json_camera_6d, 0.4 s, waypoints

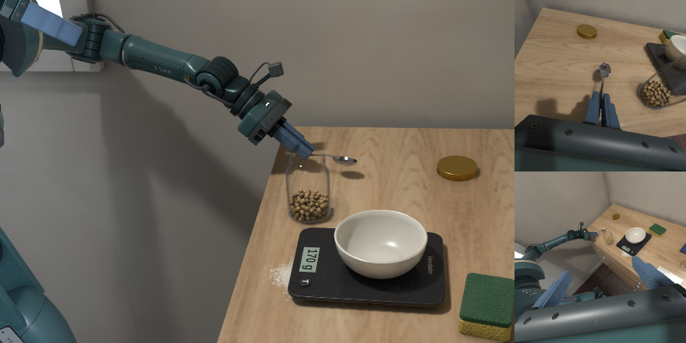R -235 -167 785, 54 22 81, 70 42 -58, 110. L 88 -38 1340, 77 64 -2, -42 48 -78, 7. Camera 1572, -8 -86 -50
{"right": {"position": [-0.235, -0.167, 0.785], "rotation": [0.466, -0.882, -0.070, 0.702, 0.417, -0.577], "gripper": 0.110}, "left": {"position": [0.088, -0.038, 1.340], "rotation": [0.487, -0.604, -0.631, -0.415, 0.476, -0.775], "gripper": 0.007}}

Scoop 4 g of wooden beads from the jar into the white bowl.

{"right": {"position": [-0.235, -0.166, 0.784], "rotation": [0.466, -0.882, -0.070, 0.702, 0.417, -0.577], "gripper": 0.110}, "left": {"position": [0.063, -0.090, 1.270], "rotation": [0.700, -0.537, -0.471, -0.253, 0.430, -0.867], "gripper": 0.000}}
